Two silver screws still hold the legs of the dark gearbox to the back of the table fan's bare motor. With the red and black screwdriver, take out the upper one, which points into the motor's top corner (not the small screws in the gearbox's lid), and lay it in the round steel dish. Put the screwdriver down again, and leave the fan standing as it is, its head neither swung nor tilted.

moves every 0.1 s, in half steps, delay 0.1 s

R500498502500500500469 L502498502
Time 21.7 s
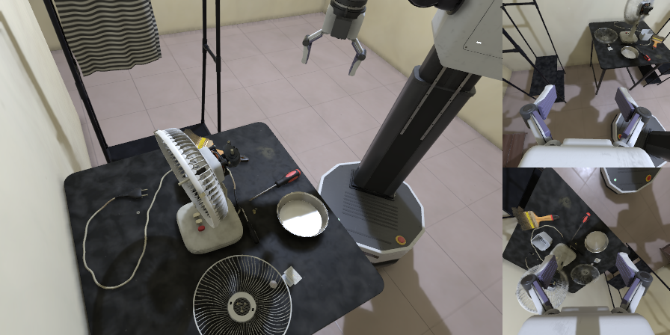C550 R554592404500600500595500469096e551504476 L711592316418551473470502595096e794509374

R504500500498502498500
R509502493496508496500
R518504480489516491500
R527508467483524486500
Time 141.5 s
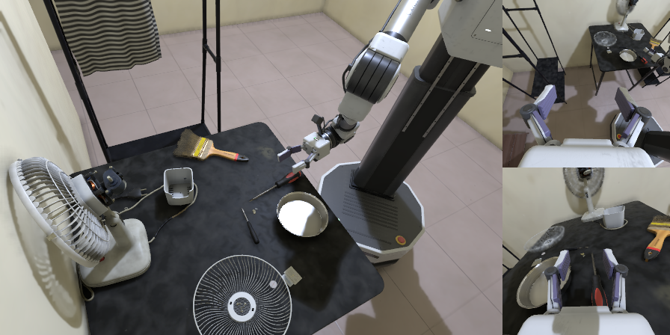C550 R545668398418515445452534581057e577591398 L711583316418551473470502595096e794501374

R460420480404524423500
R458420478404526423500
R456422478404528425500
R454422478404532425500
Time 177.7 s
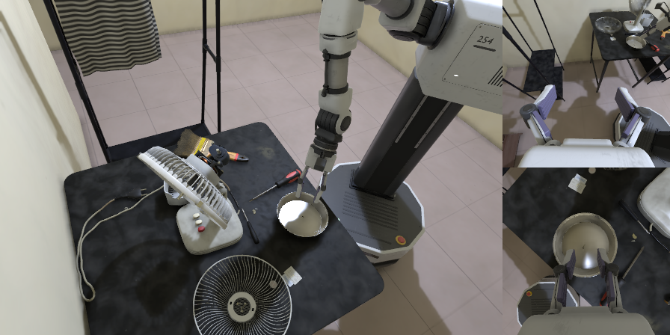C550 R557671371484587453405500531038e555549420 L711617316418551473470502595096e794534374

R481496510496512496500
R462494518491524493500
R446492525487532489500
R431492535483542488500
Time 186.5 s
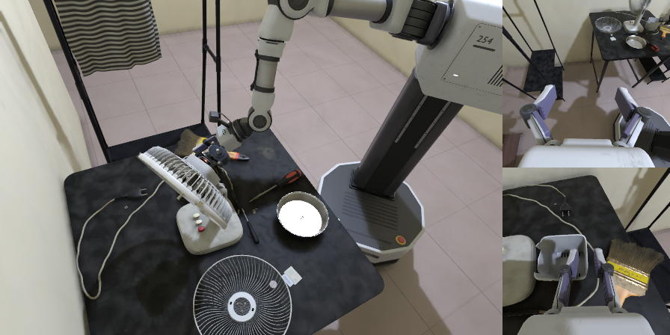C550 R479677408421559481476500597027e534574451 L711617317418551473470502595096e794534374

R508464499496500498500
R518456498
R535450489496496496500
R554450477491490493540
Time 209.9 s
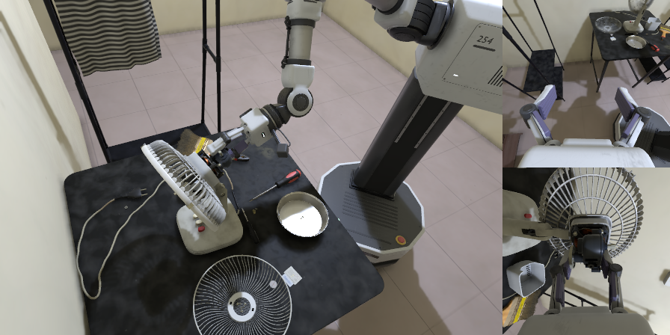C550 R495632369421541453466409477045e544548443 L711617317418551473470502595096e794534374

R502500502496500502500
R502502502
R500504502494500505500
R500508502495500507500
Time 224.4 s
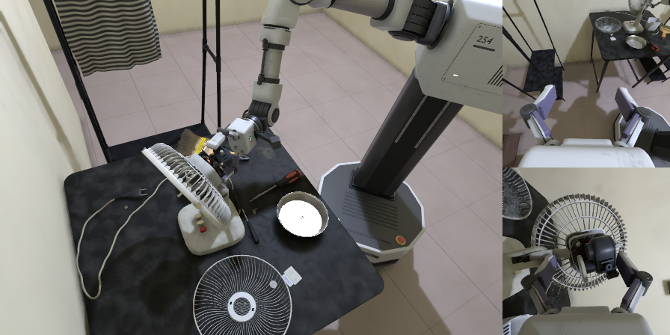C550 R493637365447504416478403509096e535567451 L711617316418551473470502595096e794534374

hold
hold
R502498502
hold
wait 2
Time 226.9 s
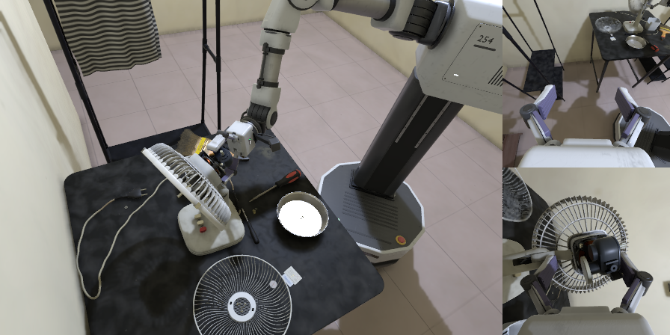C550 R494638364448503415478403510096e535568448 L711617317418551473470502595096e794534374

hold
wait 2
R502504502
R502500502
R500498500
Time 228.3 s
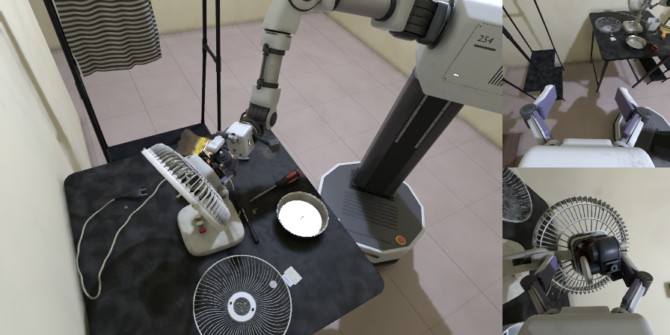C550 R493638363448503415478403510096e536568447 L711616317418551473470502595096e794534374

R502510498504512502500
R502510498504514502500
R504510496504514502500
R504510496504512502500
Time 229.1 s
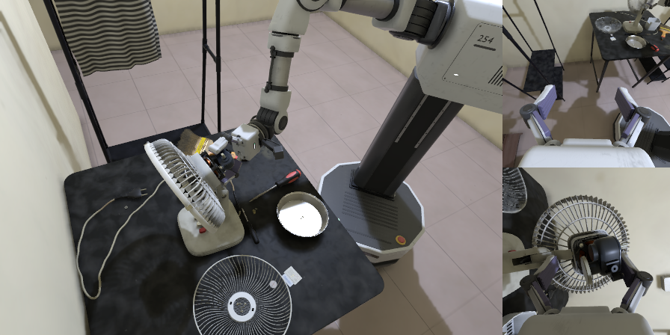C550 R494638363437506423481402507096e538566441 L711617317418551473470502595096e793534373

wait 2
R500512498498500500500
R500516498
R500520498496502502500
R500524498496502504500
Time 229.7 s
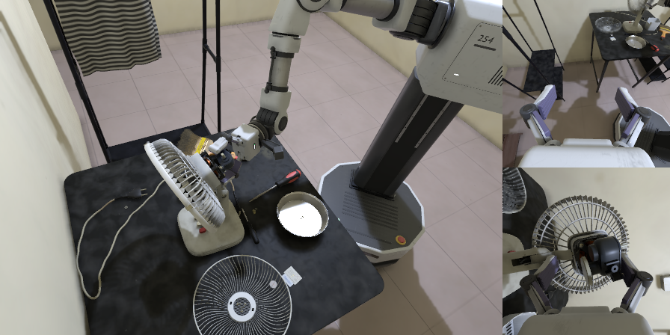C550 R494638362437505423482402508096e538566440 L712616317418551473470502595096e793534373

R500526498494502505500
R500530500492502505500
R500532500
R500534502492502503500
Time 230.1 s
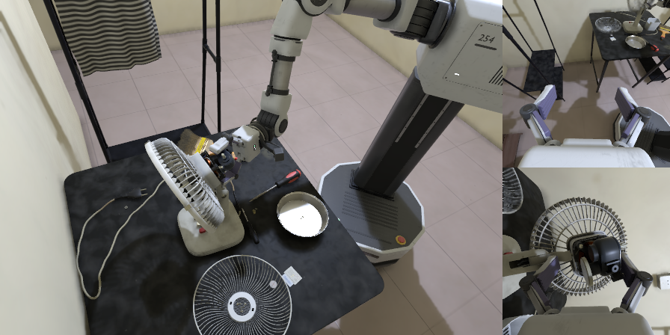C550 R494637362436502423485402510096e539567438 L712616317418551473470502595096e793534373

R498534502494502503500
hold
hold
hold
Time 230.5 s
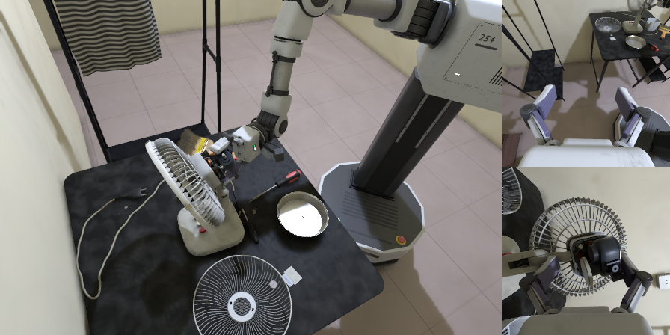C550 R494637362436501423485402511096e539567437 L712616317418551473470502595096e793534373

hold
hold
R500534502
R500534502492504505500
hold
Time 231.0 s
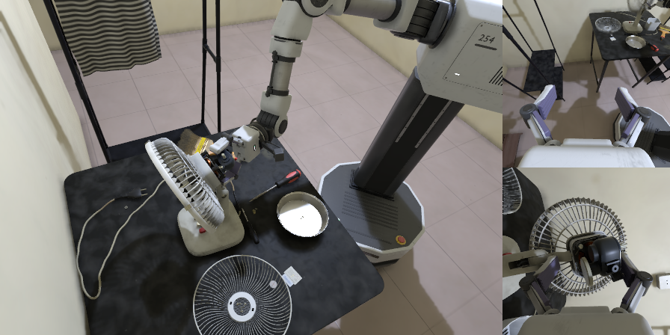C550 R494637362436501423485402511096e539567437 L712616317418551473470502595096e793534373

R500534502491502507500
R500534502489502509500
R500534504489504509500
R498534502489504509500
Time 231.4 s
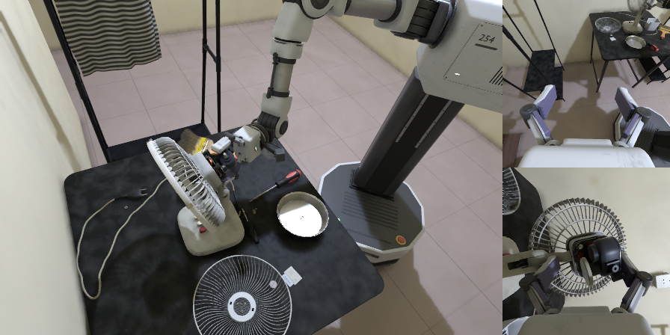C550 R495637362437499423488402512096e539568436 L712616317418551473470502595096e793534373

hold
hold
hold
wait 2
R494534501490504505500
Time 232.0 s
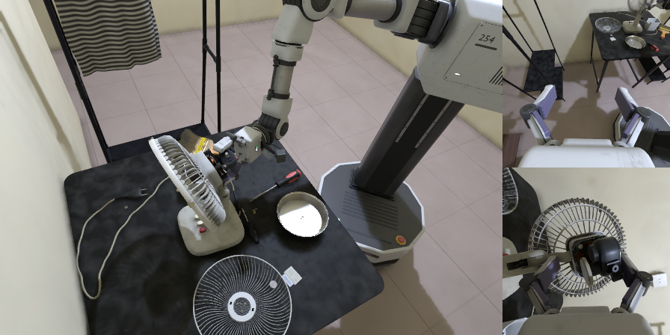C550 R495637362436496423490401513096e539569435 L712616317418551473470502595096e793534373

hold
R492534501491504507500
R492534499489504507500
R492534501489504507500
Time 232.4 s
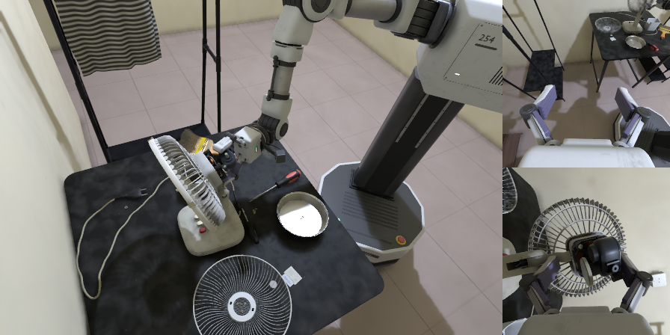C550 R495637362436495423491401514096e539569435 L712616317418551473470502595096e793534373

R494532501489504507500
R496534500489504509500
R496534502
hold
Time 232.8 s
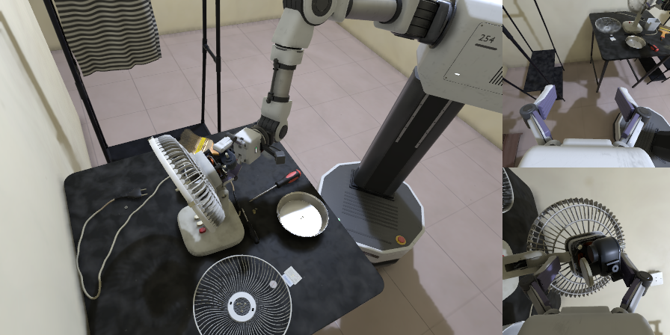C550 R495637362436492423493401516096e540570434 L712616317418551473470502595096e793534373

hold
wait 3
R496534502493502507500
R498534502491502507500
R498534504491504509500
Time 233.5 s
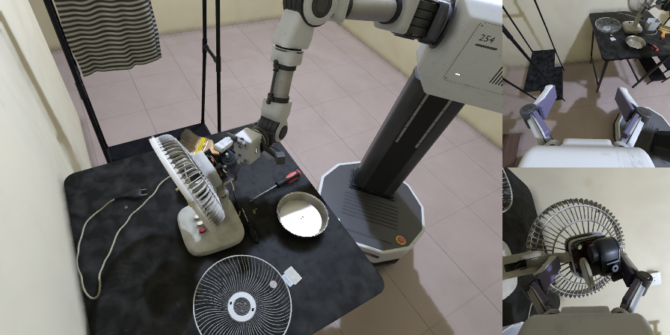C550 R495637362437491423494401516096e540571433 L712616317418551473470502595096e793534373

R500534504489504509500
R500534504489504511500
R500536504489502511500
R500536504489502509500
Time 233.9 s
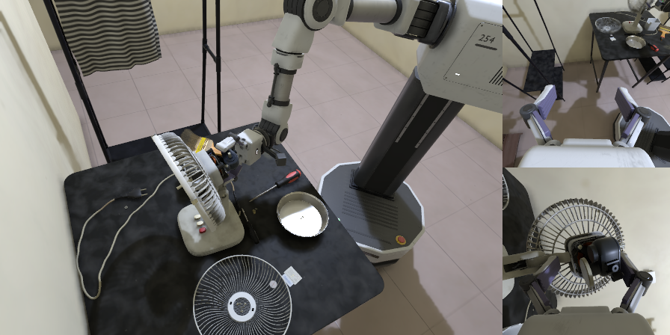C550 R496637363437487424498402518096e540572432 L712616317418551473470502595096e793534373

R500536504489502509500
R500536504489502509500
R498536504491502509500
R498536504491502507500
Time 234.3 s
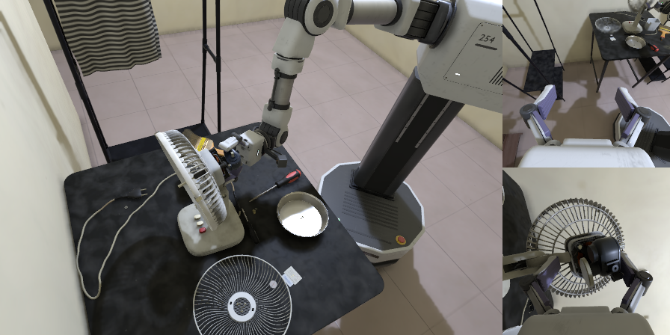C550 R497637363437483424503402520096e541574430 L712616317418551473470502595096e793534373

hold
R496536502492502505500
R496536502
hold
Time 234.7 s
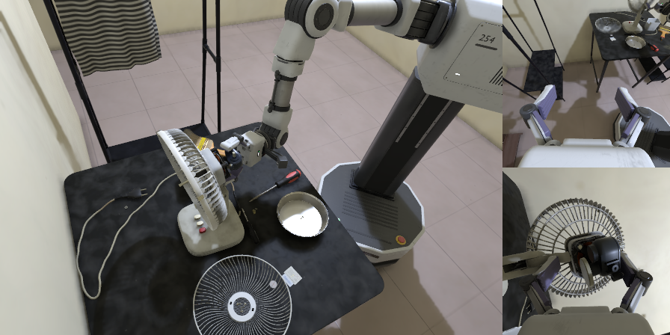C550 R497637363438480424505402521096e541575429 L712616317418551473470502595096e793534373

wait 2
R496534502494500501500
R496530502496500500500
R498526504500502498500
R498522504502502498500
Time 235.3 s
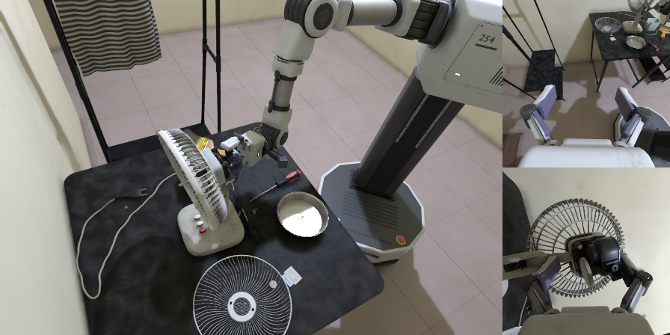C550 R497637363438481424505402521096e541575429 L712616317418551473470502595096e793534373

R500518504502500498500
R502512504502498498500
R502510504502498498500
R500508504500498498500
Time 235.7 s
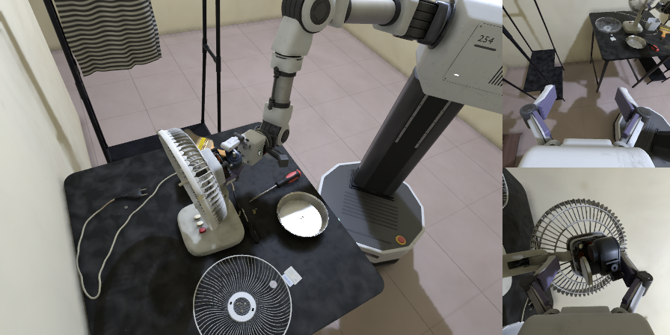C550 R498637364438485423502402517096e540572432 L711616316418551473470502595096e793534373

R499506506498494500500
R499506506498492500500
R497506506498492500500
R497506506496492500500
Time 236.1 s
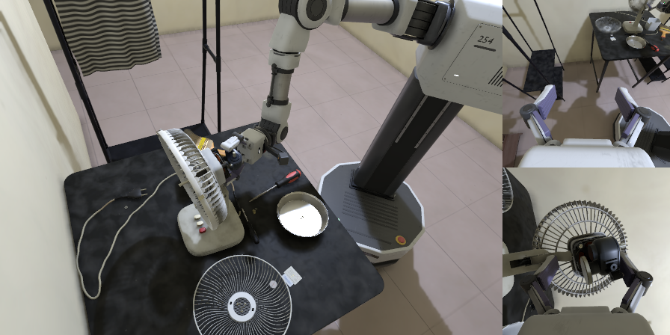C550 R498637364440486421501401516096e539572435 L711616316418551473470502595096e794534374

hold
hold
hold
hold
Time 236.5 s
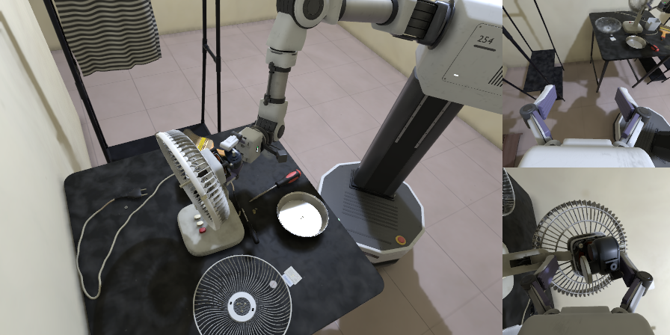C550 R498637364443486419500402517096e538572437 L711616316418551473470502595096e794534374

hold
R500500504
R503494506
R505488510
R509486515
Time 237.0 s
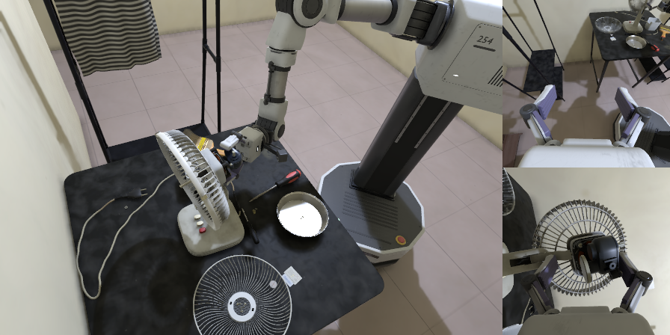C550 R498637364443486419500402517096e538572438 L711617316418551473470502595096e794534374

R516490525
R524494536
R534496545
R547498552
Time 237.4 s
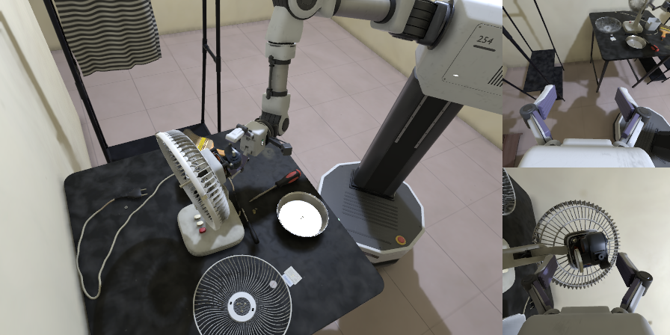C550 R501635370443485419500402518096e536571444 L711616316418551473470502595096e794534374

R557496549
R560490542
R560488534
R553488527
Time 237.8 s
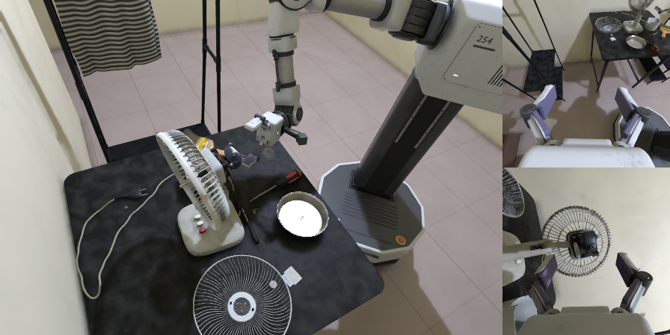C550 R513634379443486419500402518096e533572456 L711616317418551473470502595096e794534374

R542492520
R529494513
R515496509
hold
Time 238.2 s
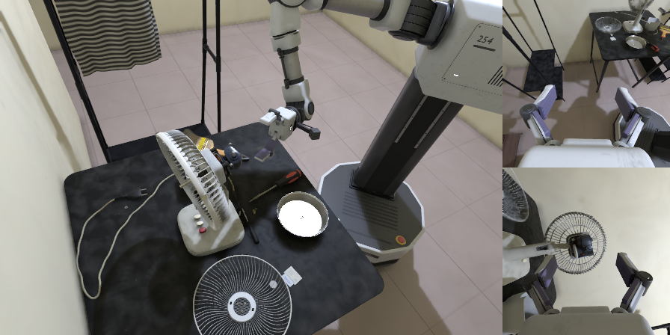C550 R520633382443485419500402518096e532573460 L711617316418551473470502595096e794534374

hold
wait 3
R502498502
hold
hold
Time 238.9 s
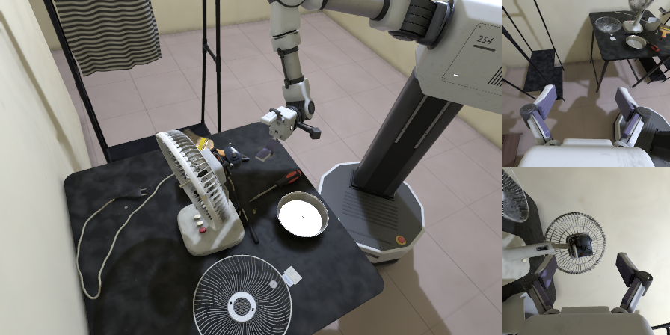C550 R520633382443485419500402518096e532573461 L711617316418551473470502595096e794534374

hold
hold
hold
hold
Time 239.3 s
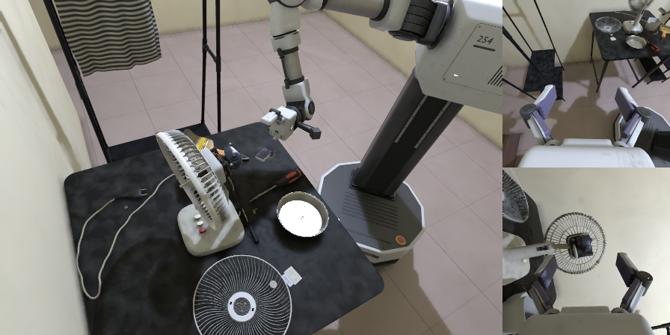C550 R520633382443485419500402518096e532573461 L711617316418551473470502595096e794534374

hold
hold
hold
hold
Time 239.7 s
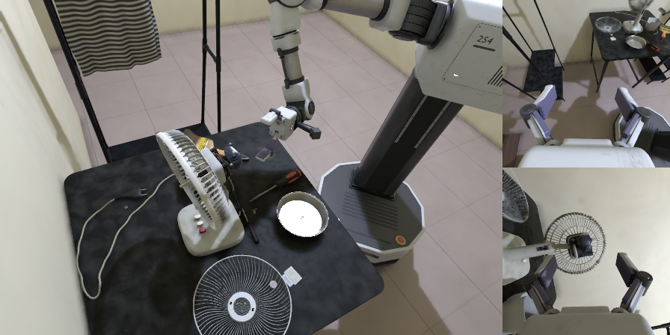C550 R520633382443485419500402518096e532573461 L711617316418551473470502595096e794534374

done
